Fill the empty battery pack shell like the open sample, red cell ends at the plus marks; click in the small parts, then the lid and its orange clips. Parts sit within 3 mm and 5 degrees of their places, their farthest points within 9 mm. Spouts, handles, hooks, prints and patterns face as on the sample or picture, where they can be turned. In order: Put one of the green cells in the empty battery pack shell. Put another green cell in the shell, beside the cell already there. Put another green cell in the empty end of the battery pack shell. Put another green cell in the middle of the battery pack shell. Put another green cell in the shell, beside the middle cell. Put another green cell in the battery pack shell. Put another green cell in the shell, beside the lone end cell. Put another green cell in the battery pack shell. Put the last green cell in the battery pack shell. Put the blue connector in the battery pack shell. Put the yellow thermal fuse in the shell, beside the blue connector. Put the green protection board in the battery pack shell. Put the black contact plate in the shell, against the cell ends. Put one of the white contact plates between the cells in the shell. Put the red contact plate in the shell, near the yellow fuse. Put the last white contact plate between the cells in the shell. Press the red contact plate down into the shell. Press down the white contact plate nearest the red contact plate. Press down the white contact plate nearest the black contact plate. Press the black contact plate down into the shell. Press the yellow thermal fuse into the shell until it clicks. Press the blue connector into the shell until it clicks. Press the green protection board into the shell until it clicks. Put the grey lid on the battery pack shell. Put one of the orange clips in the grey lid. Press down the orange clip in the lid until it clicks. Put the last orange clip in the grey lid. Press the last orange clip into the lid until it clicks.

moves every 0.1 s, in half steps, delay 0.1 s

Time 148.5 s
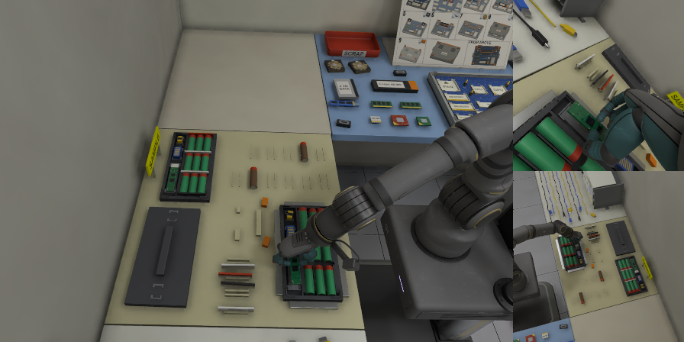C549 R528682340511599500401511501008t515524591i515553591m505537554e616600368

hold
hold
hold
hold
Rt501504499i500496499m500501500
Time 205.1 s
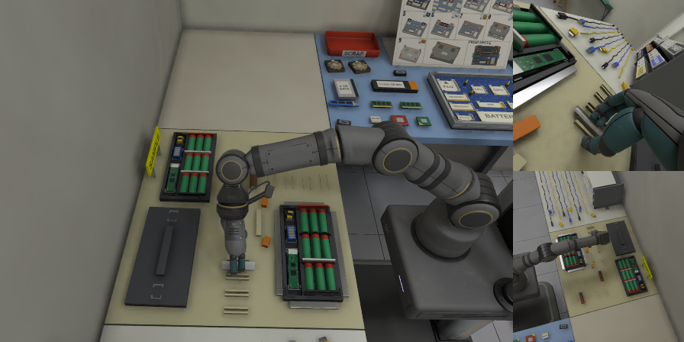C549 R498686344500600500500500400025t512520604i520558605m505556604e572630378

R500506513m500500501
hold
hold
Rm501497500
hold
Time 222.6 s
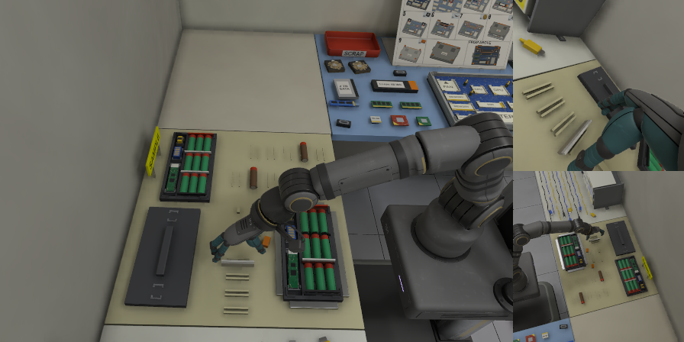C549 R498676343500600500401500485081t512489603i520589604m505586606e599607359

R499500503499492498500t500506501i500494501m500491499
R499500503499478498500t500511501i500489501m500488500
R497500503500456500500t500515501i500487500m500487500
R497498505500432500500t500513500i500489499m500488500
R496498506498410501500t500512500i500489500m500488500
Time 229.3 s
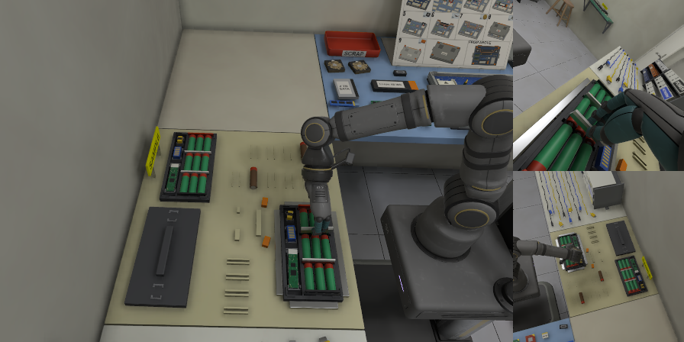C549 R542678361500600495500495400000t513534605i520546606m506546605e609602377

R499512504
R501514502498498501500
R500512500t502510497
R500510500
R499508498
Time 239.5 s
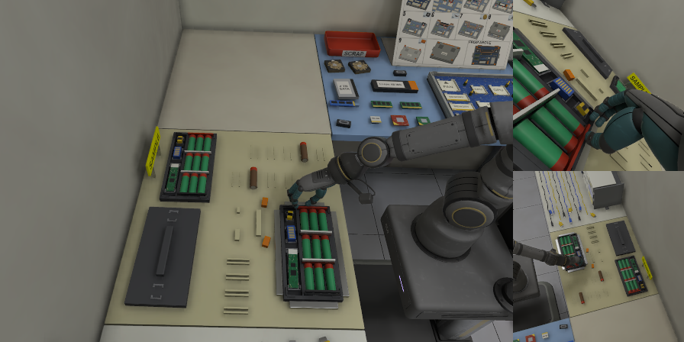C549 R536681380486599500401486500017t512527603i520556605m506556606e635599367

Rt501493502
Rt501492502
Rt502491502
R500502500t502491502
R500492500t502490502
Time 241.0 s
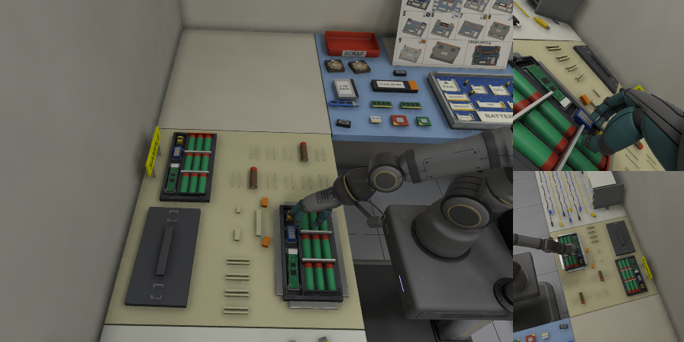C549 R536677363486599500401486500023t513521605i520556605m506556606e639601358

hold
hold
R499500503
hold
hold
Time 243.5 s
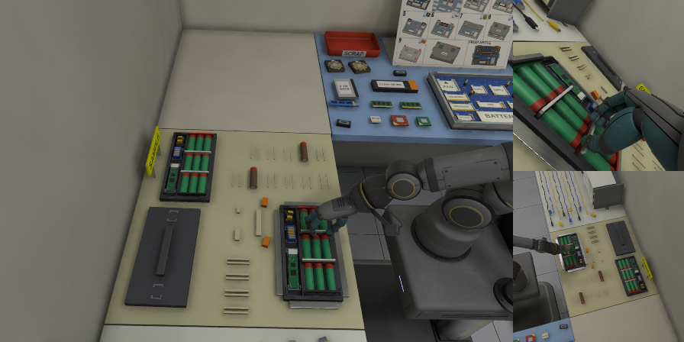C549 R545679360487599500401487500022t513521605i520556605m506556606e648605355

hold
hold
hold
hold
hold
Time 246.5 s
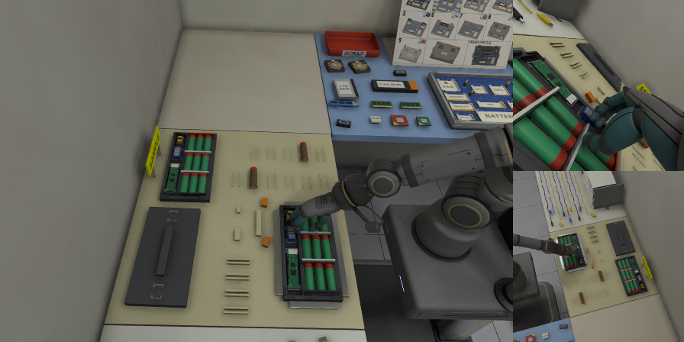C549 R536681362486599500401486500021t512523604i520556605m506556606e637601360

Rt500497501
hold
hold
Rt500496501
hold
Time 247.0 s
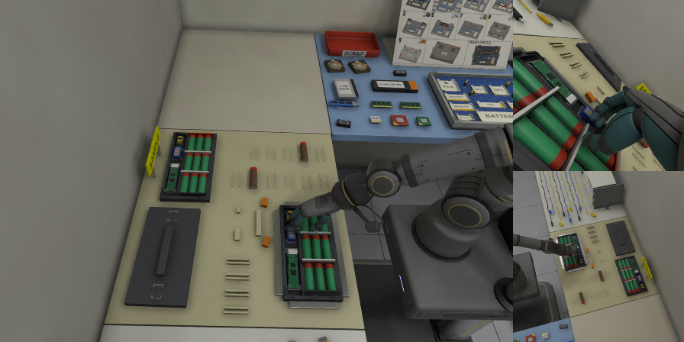C549 R536681362487599500401487500021t513523604i520556605m506556606e637601360

Rt500496502
hold
hold
Rt500495501
hold
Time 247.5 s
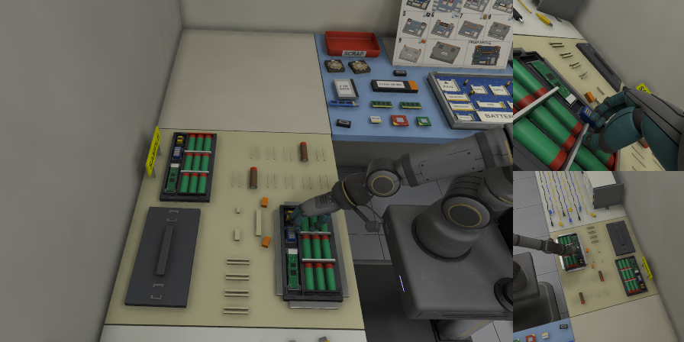C549 R536681363486599500401486500021t513523605i520556605m506556606e637601360

hold
Rt499495501
hold
Rt499494501
hold
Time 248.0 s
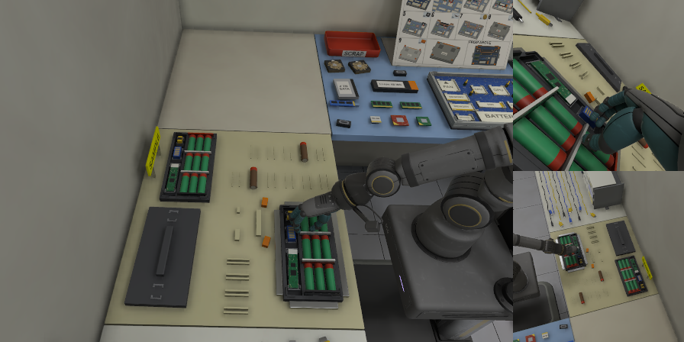C549 R536681363486599500401486500021t513523605i520556605m506556606e637601360

hold
hold
hold
Rt499494501
hold
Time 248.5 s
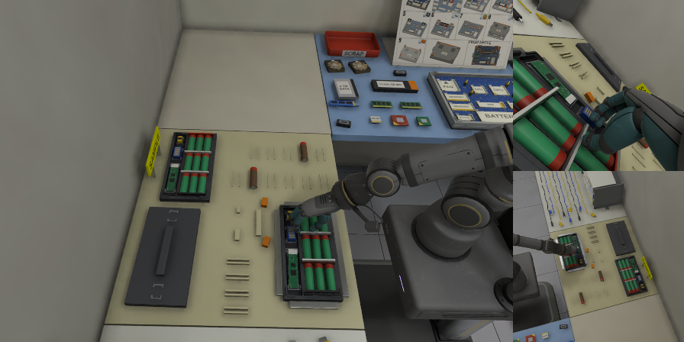C549 R536681363486599500401486500021t513523605i520556605m506556606e637601360

hold
Rt499493501
hold
hold
hold
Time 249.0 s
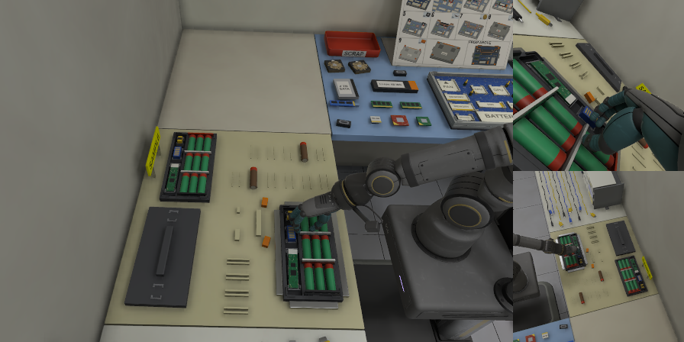C549 R536681363486599500401486500021t513522604i520556605m506556606e637601360

hold
hold
R500504500t498493501e501498515
R499494498e509500508
R501482489e515504495
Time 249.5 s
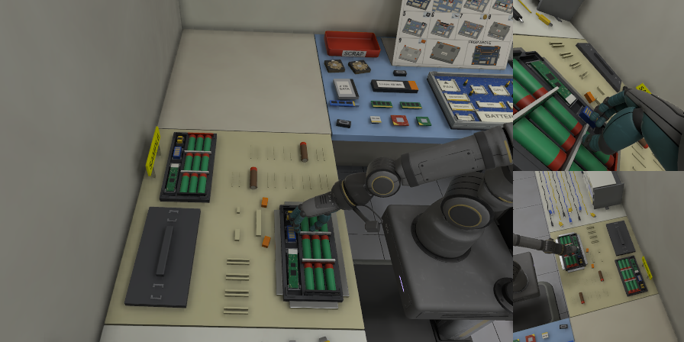C549 R536681362487599500401487500022t513522604i520556605m506556606e637601360

R500472475e520508477
R500474441t501502500e520512460
R498484412t501505499e517516448
R499496408e510518448
R498502425e507516458
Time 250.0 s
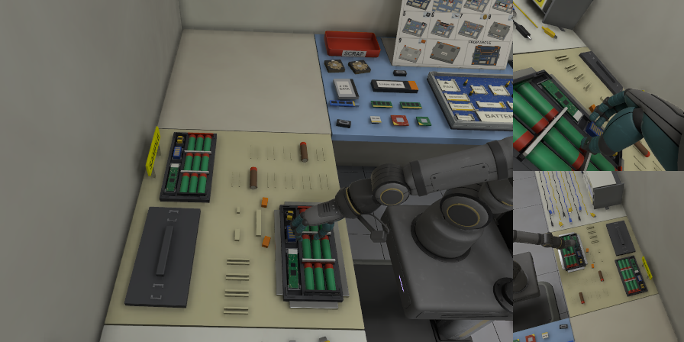C549 R536677350486599500401486500024t512520605i520556605m506556606e641603353

R500504454e502510474
Rt500501500e501504489
hold
hold
hold
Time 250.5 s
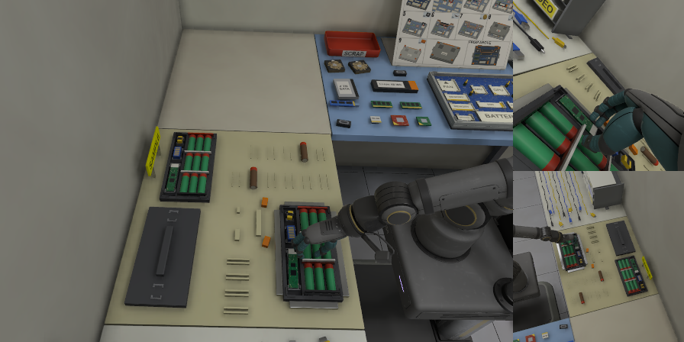C549 R536677344486599500401486500022t512522605i520556605m506556606e641604350

hold
hold
hold
hold
hold
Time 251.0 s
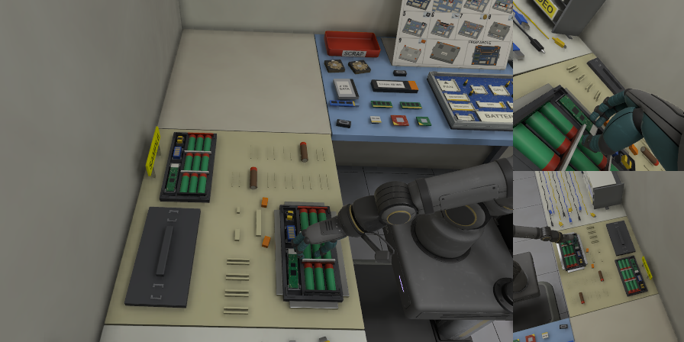C549 R536677344486599500401486500022t512522605i520556605m506556606e641604350

hold
hold
hold
hold
hold
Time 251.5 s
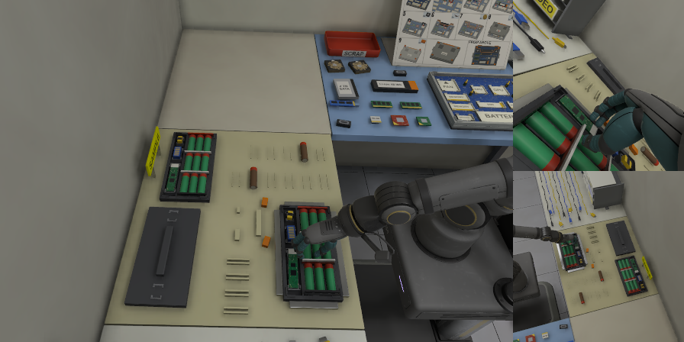C549 R536677344486599500401486500022t512522605i520556605m506556606e641604350

hold
hold
hold
hold
hold
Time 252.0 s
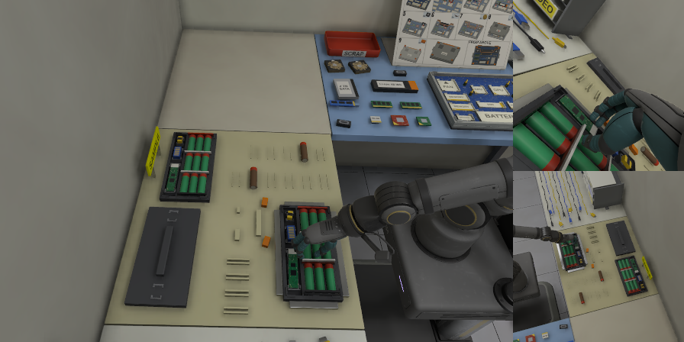C549 R536677344486599500401486500022t512522605i520556605m506556606e641604350

hold
hold
hold
hold
hold
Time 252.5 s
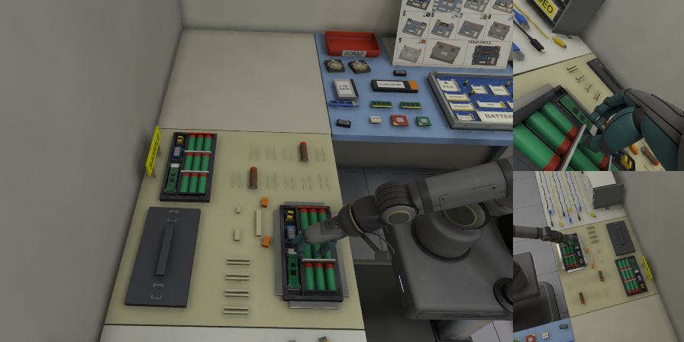C549 R536677344486599500401486500022t512522605i520556605m506556606e641604350

hold
hold
hold
R499508503
R499516503
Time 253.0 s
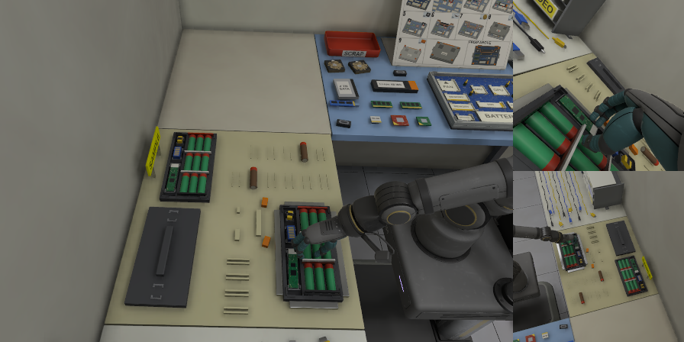C549 R536677344486599500401486500022t512522605i520556605m506556606e641604350

R499522503
R498522501
R498522501
R500520500t501500500
hold
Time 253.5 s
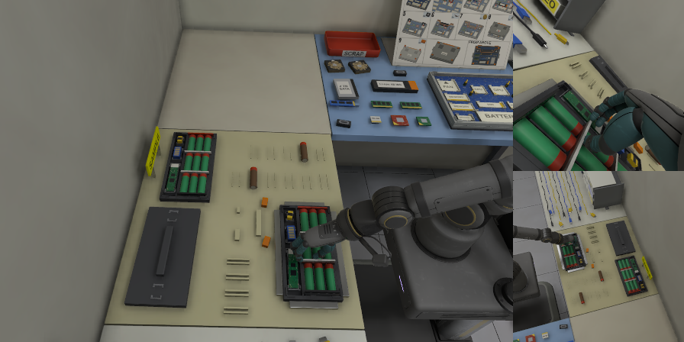C549 R536681345486599500401486500022t511522604i520556605m506556606e639604351

R500508500
Rt502499500
hold
Rt503498501
Ri499500501
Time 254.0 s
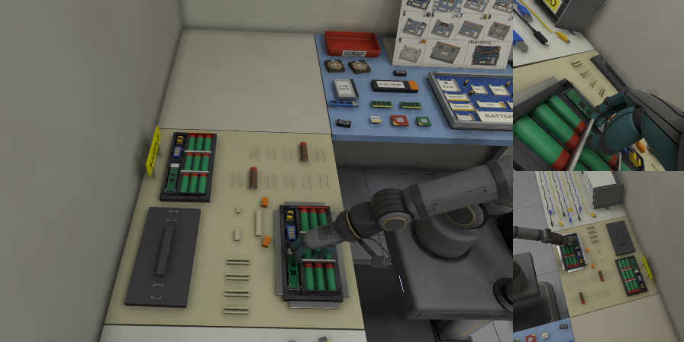C549 R536682345486599500401486500021t512523604i520557605m506556606e638603351

hold
Rt503497501
R499500503i500499500
hold
R499500503t503496501
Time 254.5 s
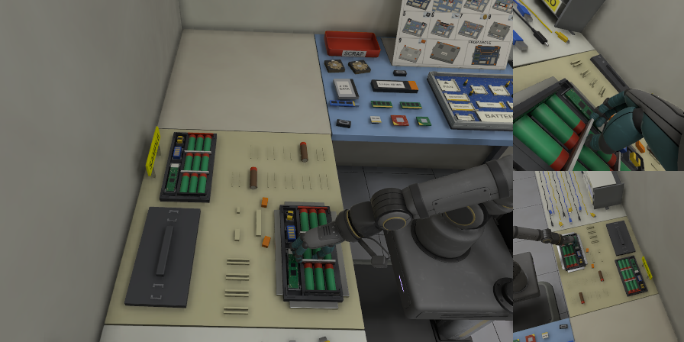C549 R536682345486599500401486500021t513523605i520557606m506556606e638603351

R498498501i500500499
R500488500
R500478500
R500468500t502497500
R498466501
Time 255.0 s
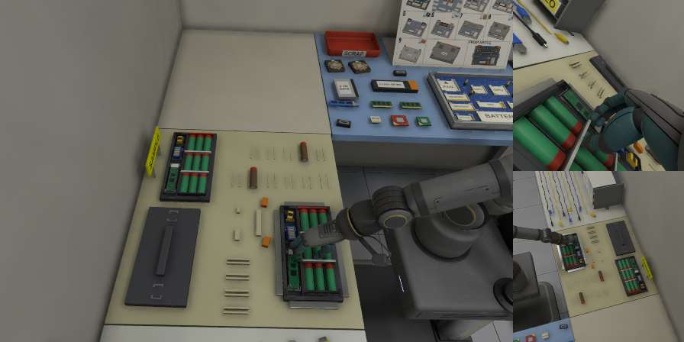C549 R536680345486599500401486500024t513520605i520556605m506556606e639604351

R498476501t502500499
Rt499502499
R499496503t498502500
Rt498502500
hold
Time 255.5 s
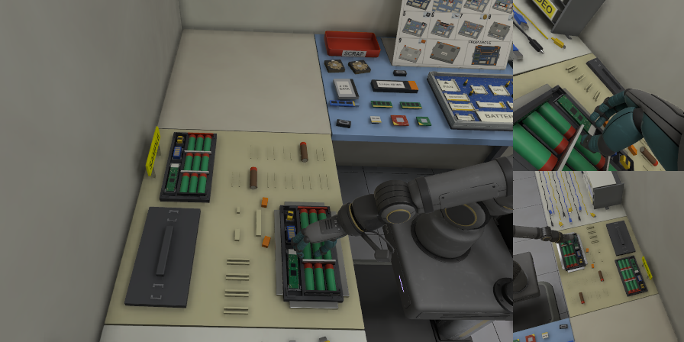C549 R536677345486599500401486500023t514521605i520557605m506556606e641604350

hold
hold
hold
R500502500
hold
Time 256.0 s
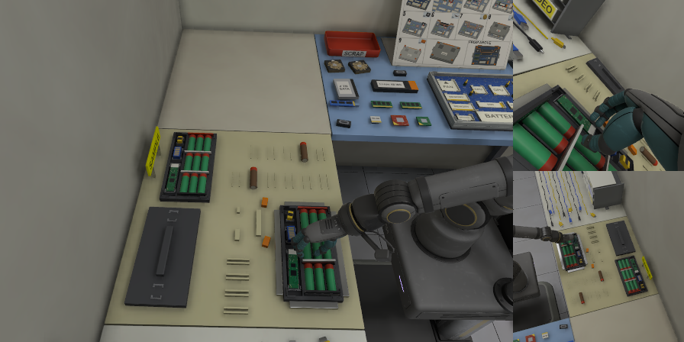C549 R536677345486599500401486500022t513522605i520557605m506556606e641604350

R499502498
hold
hold
hold
R499500503
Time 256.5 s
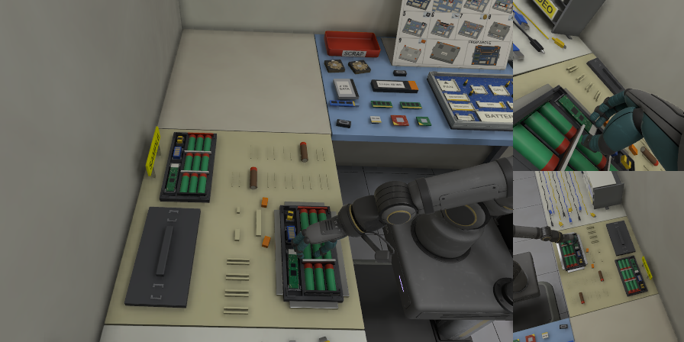C549 R536677344486599500401486500022t513522605i520557605m506556606e641604350

hold
hold
hold
hold
hold
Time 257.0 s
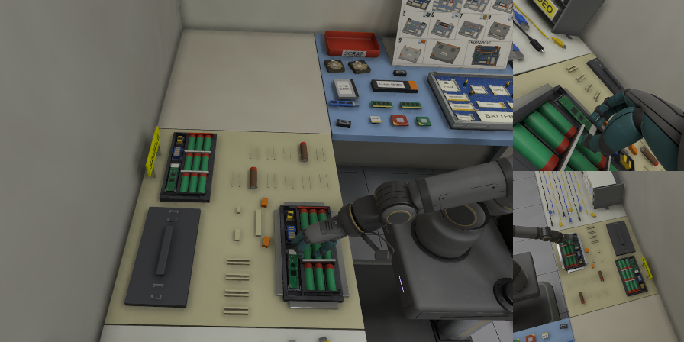C549 R536677345486599500401486500022t513522605i520557605m506556606e641604350

hold
hold
hold
hold
R500508500
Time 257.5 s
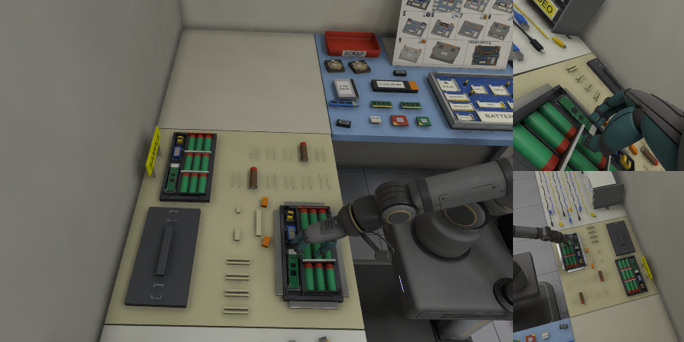C549 R536677345486599500401486500022t513522605i520557605m506556606e641604350

R500516500498498501500
R500524500
R499524503
R499524503
R499522503
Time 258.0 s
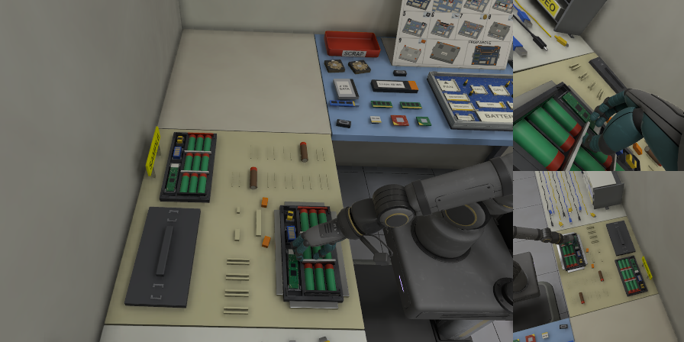C549 R536681345486599499401486499022t512522604i520557605m506556606e639603352

R498516501
hold
hold
hold
Rt502497501
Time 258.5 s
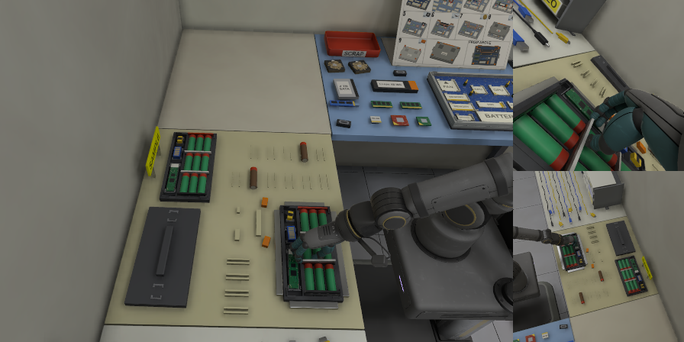C549 R536683345486599499401486499020t512524604i520557605m506556606e637603352

hold
hold
Rt503496501
R499500503
hold
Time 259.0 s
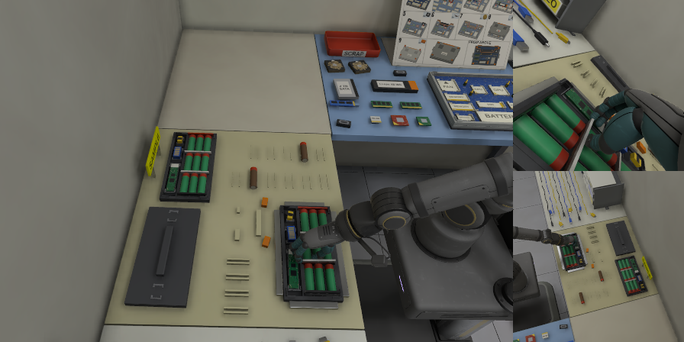C549 R536682345486599499401486499021t512524604i520557605m506556606e637603352

Rt503495501
R500492500
R500482500
R500470500
R500464500
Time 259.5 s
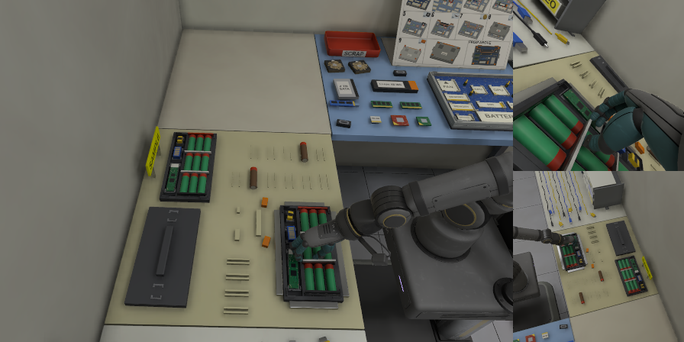C549 R536681345486599499401486499024t513520605i520557605m506556606e638603352

R498472501
Rt500501499
Rt498503499
hold
hold
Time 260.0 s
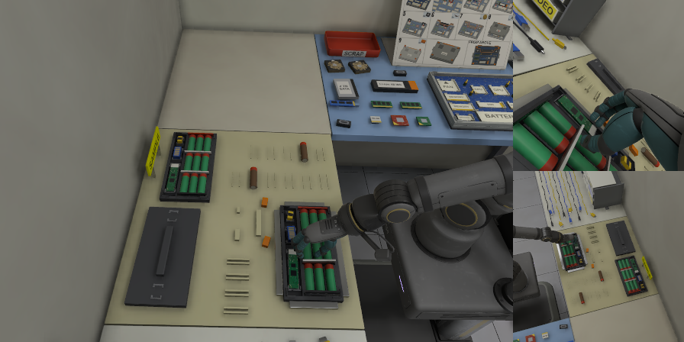C549 R536677345486599499401486499023t513521604i520557605m506556606e641604351

hold
hold
R500500500
hold
R502502499
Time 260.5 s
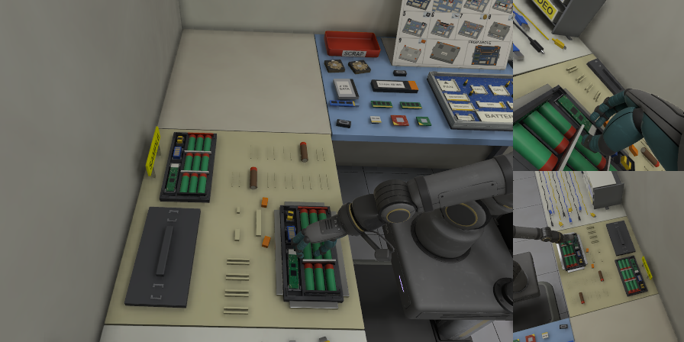C549 R536677345486599499401486499022t513522604i520557605m506556606e641604351

R500502500
hold
hold
hold
hold
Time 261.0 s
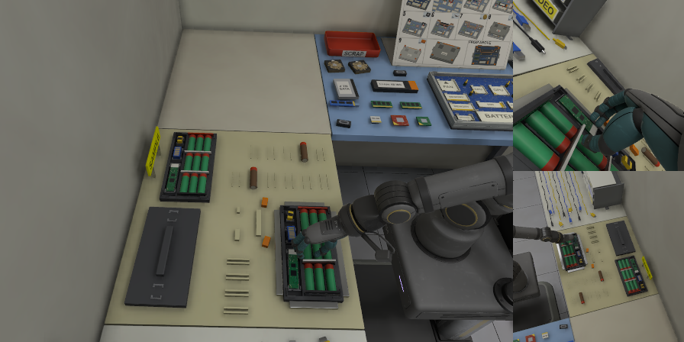C549 R536677344486599499401486499022t513522604i520557605m506556606e641604351

hold
hold
hold
hold
hold
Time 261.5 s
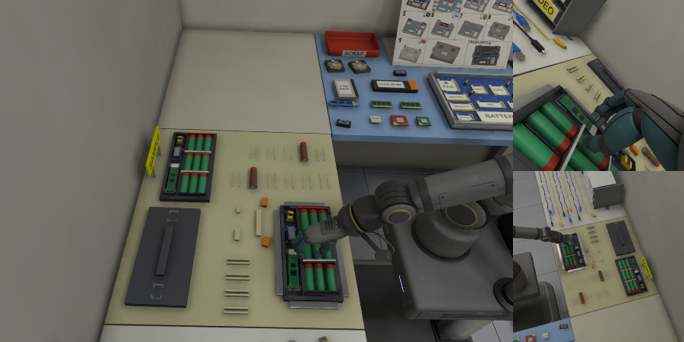C549 R536677344486599499401486499022t513522604i520557605m506556606e641604351

hold
hold
hold
hold
R498508501502502499500
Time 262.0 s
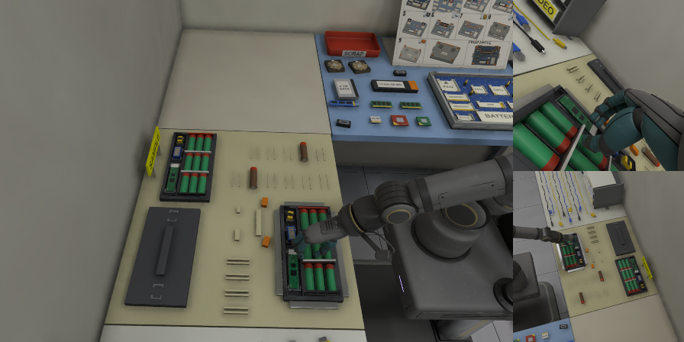C549 R536677344486599499401486499022t513522604i520557605m506556606e641604351

R498516501
R498522501
R500522500
R500520500
R500520500
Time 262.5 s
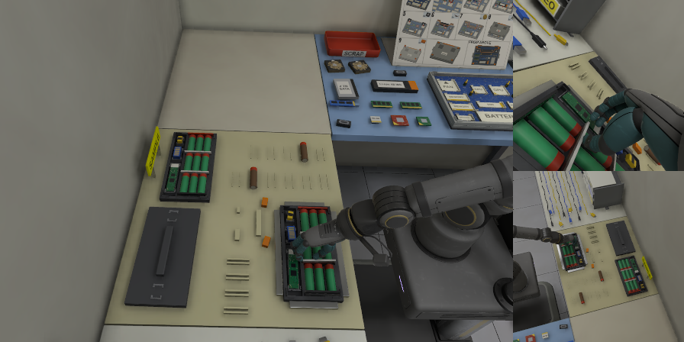C549 R536680344486599500401486500022t512522604i520557605m506556606e639604351

hold
R498508501
Rt502499501
Rt503499501
hold
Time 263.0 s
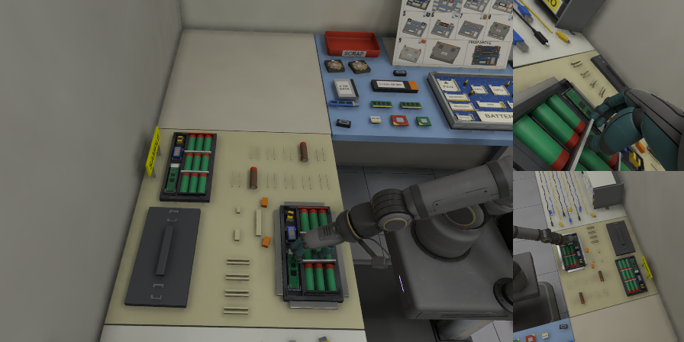C549 R536682344486599500401486500021t511523604i520557605m506556606e638603351

Rt503498501
hold
Rt504498500
Rt504497500
R498500501
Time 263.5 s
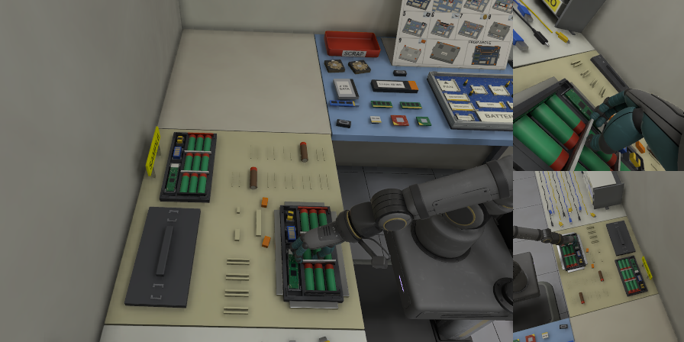C549 R536682345486599500401486500021t512523604i520557605m506556606e638603351

hold
R498496501t504497501
R500488500
R500480500
R500470500
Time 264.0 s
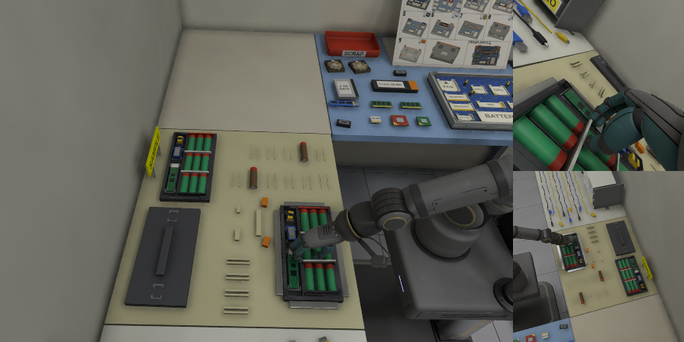C549 R536682345486599500401486500023t513521605i520557605m506556606e638603351

R500466500
R500472500t503500500
Rt501501500
Rt498502499
hold
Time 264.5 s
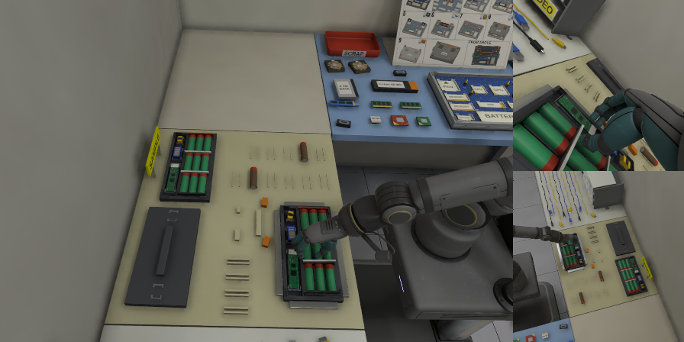C549 R536676344486599500401486500024t516520605i520557605m506556606e641604350

Rt497501500
hold
hold
hold
hold
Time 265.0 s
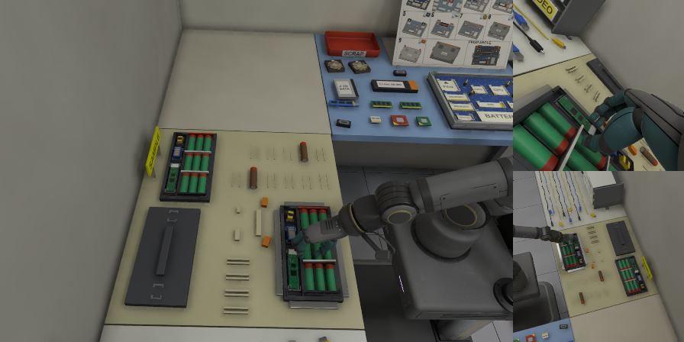C549 R536676344486599500401486500023t512522605i520557605m506556606e641604350

hold
hold
hold
hold
hold
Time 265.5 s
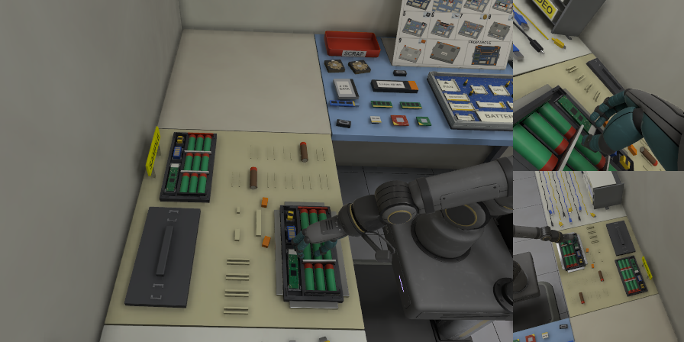C549 R536676344486599500401486500023t512522605i520557605m506556606e641604350

hold
hold
hold
hold
hold
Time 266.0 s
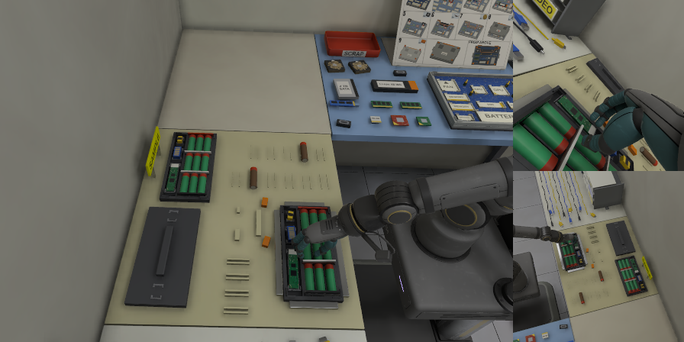C549 R536676344486599500401486500023t512522605i520557605m506556606e641604350

hold
hold
hold
hold
hold
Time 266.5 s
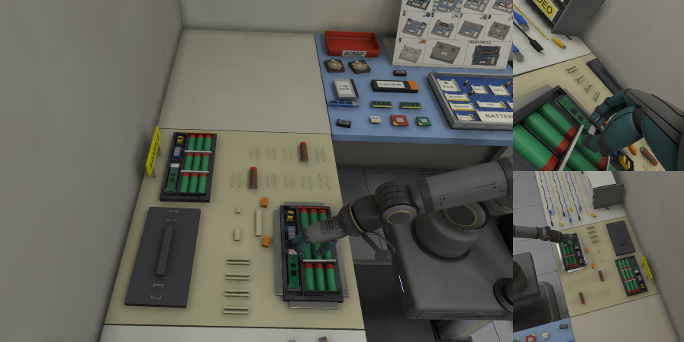C549 R536676344486599500401486500023t512522605i520557605m506556606e641604350

hold
hold
hold
hold
hold
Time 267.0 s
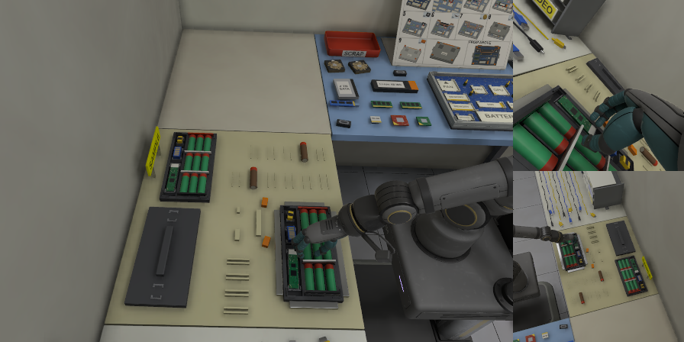C549 R536676344486599500401486500023t512522605i520557605m506556606e641604350

hold
hold
hold
hold
hold
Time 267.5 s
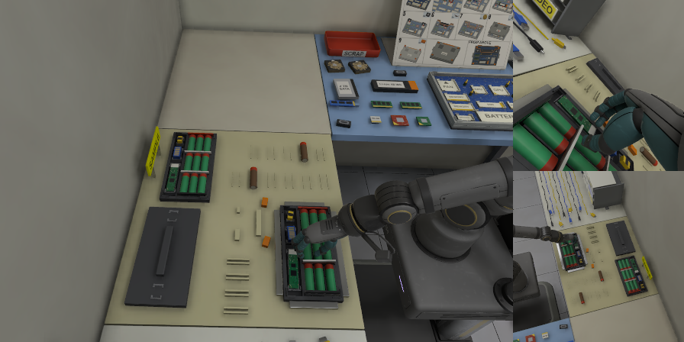C549 R536676344486599500401486500023t512522605i520557605m506556606e641604350

hold
hold
hold
hold
hold
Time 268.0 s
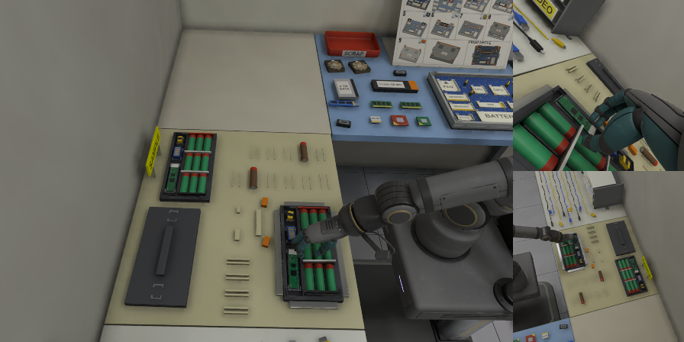C549 R536676344486599500401486500023t512522605i520557605m506556606e641604350

hold
hold
hold
hold
hold
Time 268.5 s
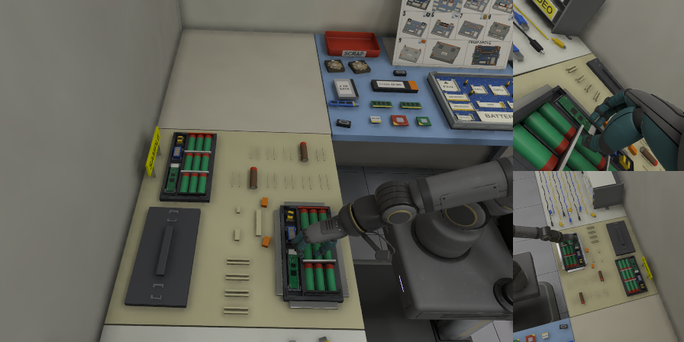C549 R536676344486599500401486500023t512522605i520557605m506556606e641604350

hold
hold
hold
hold
hold
